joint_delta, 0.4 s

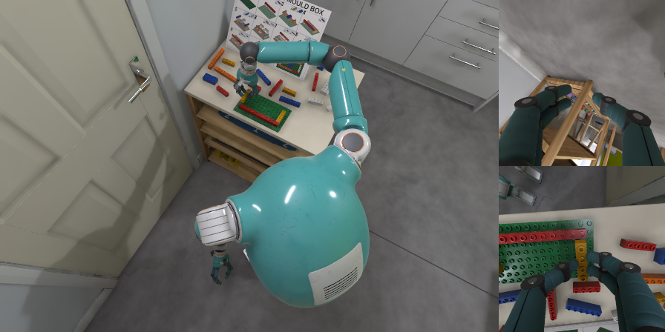R joints 122 58 -80 92 97 -85 30, 571 -116 824, 5 3 -100, 86 51 6, 9, tips 0 -13 144, 12 13 146, -12 13 146. L joints 48 16 -123 28 -78 51 -41, 7 320 234, -68 31 -66, 1 -90 -43, 30, tips 0 24 146, 12 -23 147, -12 -23 147. Torso joints 317. Base. Camera -109 263 1828, 35 -21 -91, -48 -88 2

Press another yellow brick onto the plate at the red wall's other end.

R495500500502496505500491t500523489i500479491m500480491 L500500500500500500500499t500500499i500500500m500500500 B500500500
